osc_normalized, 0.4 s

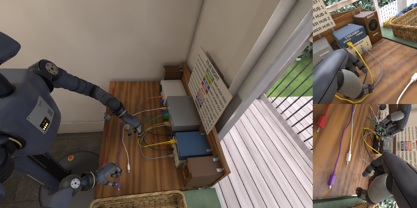R 416 -208 96, 59 -22 -78, 38 92 2, 16, tips 15 25 124, 15 69 125, 6 44 74, -10 40 66, -21 39 59. L 499 3 106, 11 -41 -91, -92 31 -25, 14, tips 15 -26 125, 15 -68 126, 6 -43 74, -10 -40 66, -21 -39 60. Base. Camera 501 -439 870, 14 66 -74, 99 -12 9

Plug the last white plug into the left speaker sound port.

[-0.040, -0.003, -0.001, 0.005, 0.006, 0.204, 0.67, 0.000, 0.000, 0.000, 0.000, 0.000, 0.000, 0.000, 0.000, 0.000, 0.000, 0.000, 0.000, 0.000, 0.000, 0.000, -0.164, -0.260, -0.137, -0.238, 0.222, 0.288, 0.71, 0.000, 0.000, 0.000, 0.000, 0.000, 0.000, 0.000, 0.000, 0.000, 0.000, 0.000, 0.000, 0.000, 0.000, 0.000, 0.000, 0.000, 0.000]
